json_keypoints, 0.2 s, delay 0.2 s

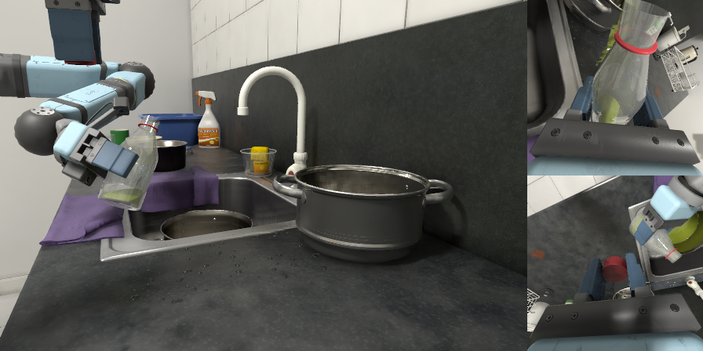R 604 183 448, 0 0 -100, -59 81 0, 32. L 585 275 286, 94 9 -32, 26 -80 54, 52. Camera 953 -129 395, -35 91 -22, 93 36 0
{"right": {"points": [603.8, 182.7, 567.7, 619.0, 162.2, 447.6, 588.6, 203.7, 447.7]}, "left": {"points": [471.4, 264.4, 324.5, 594.0, 246.0, 305.9, 575.3, 304.0, 266.6]}}

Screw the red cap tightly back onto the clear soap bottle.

{"right": {"points": [603.6, 182.6, 567.9, 616.5, 165.2, 447.9, 590.8, 200.4, 447.9]}, "left": {"points": [458.6, 337.2, 305.1, 580.3, 315.3, 289.2, 562.1, 355.9, 238.0]}}
